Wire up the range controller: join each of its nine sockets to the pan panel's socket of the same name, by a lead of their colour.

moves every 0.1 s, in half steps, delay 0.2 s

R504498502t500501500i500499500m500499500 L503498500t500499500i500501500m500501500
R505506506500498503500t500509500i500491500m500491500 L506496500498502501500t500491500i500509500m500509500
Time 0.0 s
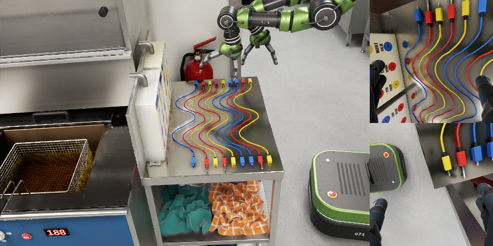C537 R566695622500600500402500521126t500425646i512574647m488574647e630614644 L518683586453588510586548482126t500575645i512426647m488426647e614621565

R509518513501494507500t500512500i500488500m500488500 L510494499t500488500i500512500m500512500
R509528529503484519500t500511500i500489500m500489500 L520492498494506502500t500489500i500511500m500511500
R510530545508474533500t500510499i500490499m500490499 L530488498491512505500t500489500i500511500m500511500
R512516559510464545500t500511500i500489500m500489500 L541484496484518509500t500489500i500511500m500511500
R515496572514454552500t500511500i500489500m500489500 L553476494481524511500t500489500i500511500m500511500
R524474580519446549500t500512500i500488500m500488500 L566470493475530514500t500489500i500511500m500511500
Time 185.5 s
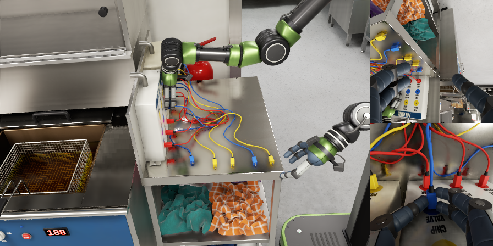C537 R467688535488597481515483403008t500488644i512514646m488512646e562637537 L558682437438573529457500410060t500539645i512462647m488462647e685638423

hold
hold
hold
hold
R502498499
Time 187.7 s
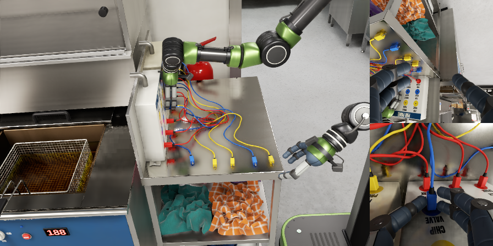C537 R468687535488597481515483403014t500485644i512516646m488515646e563639537 L558682437438573529457500410060t500539645i512462647m488462647e685637423

R562448449503448503500t500498501i500501500
R563468429504432505500t500497501m500502500
R558484415502424506500
R552496407504420507500m500501500
R545502402504418507500
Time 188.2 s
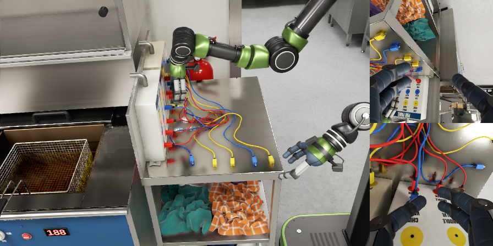C537 R478677527491598480543486411017t500483645i512517646m488517646e573646535 L558682437438573529457500410060t500539645i512462647m488462647e685637423

R538506400504418507500
R532510397504418507500t500499500
R525516398504420507500
R518528399504420507500
R510542409502420506500
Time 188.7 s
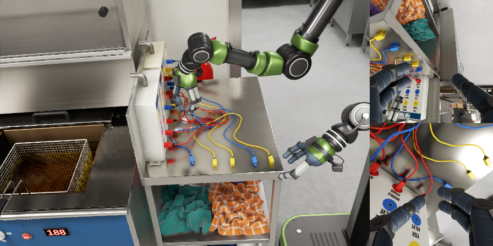C537 R486678507498598480585491448019t500482645i512517647m488517647e581650531 L558682437438573529457500409060t500539645i512462647m488462647e685637423

R504560419502420506500
R500576439502426506500
R498586459502434506500
R500582476501452504500
R501570489500472503500
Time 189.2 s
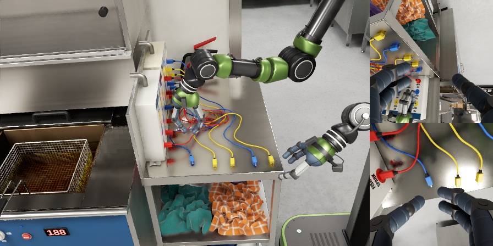C537 R488688490505599484600495500019t500481645i512517647m488517647e582650528 L557682437438573529457500409060t500539645i512462647m488462647e685638423

R502548496
R501528502498496501500
hold
hold
hold
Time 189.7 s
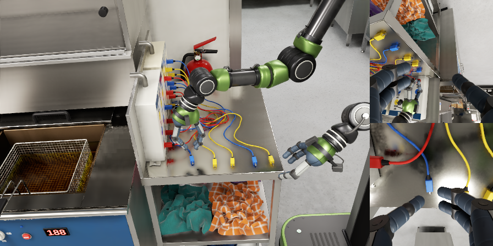C537 R487700487506599486599496517019t500481645i512517647m488517647e582650528 L558682437438573529457500409060t500539645i512462647m488462647e685637423

hold
R501520502501502502500
R500540500501506502500
R500556500
R500556500
R501546502
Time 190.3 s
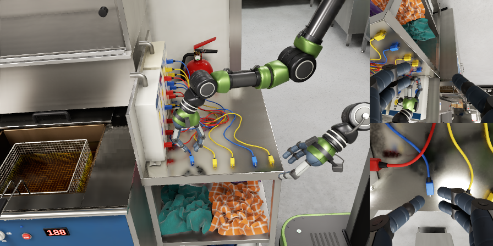C537 R487703487506599486599497516019t500481645i512517647m488517647e583650528 L558682437438573529457500409060t500539645i512462647m488462647e685637423

R503534500
R503520500
hold
hold
R501500502
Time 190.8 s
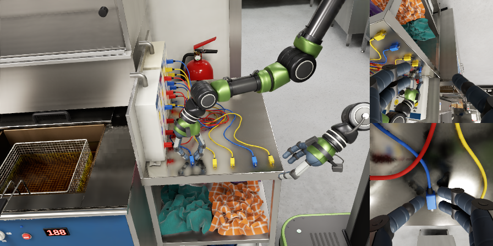C537 R487712487505599486599497514019t500481645i512517647m488517647e582650528 L558682437438573529457500409060t500539645i512462647m488462647e685637423

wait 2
Rt500504500i500495500m500495500
hold
Rm500495500
Rt500504500i500495500m500495500
Rt500505499i500496499m500496499
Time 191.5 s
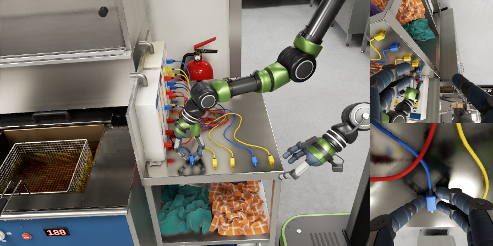C537 R487712487505599486599497514013t500484645i512514646m488514647e582650528 L558682437438573529457500410060t500539645i512462647m488462647e685638423

Rt500515493i500489495m500488495
Rt500524486i500481491m500481490
Rt500526485i500479490m500479489
Rt500519491i500484493m500483492
Rt500516493i500485494m500485493
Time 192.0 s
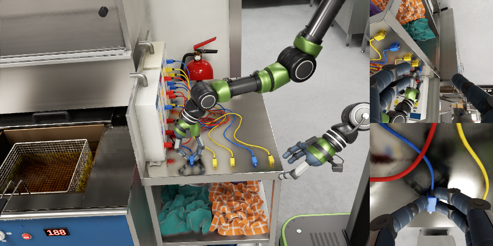C537 R487712487505599486599497514007t500489643i512512646m488512646e582650528 L558682437438573529457500409060t500539645i512462647m488462647e685638423

R503490503
R502474506
R501456510497510500500
R502442514497526497500
R503434519496546495500
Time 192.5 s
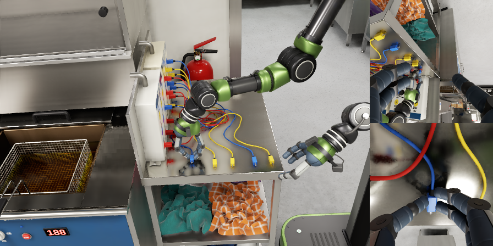C537 R487710488505599486599497514006t500488644i512511646m488512646e582650528 L558682437438573529457500410060t500539645i512462647m488462647e685637423

R504430520498562494500
R505430524496574493500
R504430526496578493500
R505432530496580493500t500518491i500485493m500483492
R506434534496580493500t500520489i500483492m500481491
